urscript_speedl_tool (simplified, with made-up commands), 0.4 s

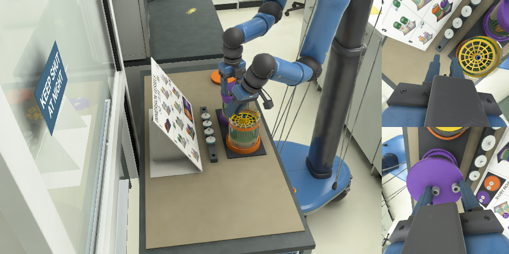R 121 855 1246, 0 100 0, -90 0 -44, 58. L 106 807 1040, -40 90 16, 79 24 57, 25. Base. Camera 1026, -3 64 77, 100 5 0

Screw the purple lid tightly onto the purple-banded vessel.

right: speedl(in_tool([-0.003, -0.001, 0.041, 0.00, 0.00, 0.14]), a=5)
right: rq_move(125)
left: speedl(in_tool([0.000, 0.000, 0.000, 0.00, 0.00, 0.00]), a=5)
left: rq_move(188)
set_base([0.000, 0.000, 0.000])
